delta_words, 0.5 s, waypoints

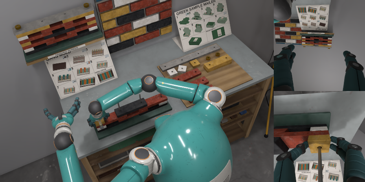R -351 1309 910, -14 94 31, -92 0 -40, 54, tips 0 -36 145, 12 35 147, -12 35 146. L -437 961 760, -27 24 93, -96 0 -28, 126, tips 0 75 145, 12 -74 147, -12 -74 147. Base. Camera 1421, -8 76 65, 99 10 0

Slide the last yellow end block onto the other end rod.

R right 9 up 102 away 7 open 19t500491500i500509500m500509500 L right 0
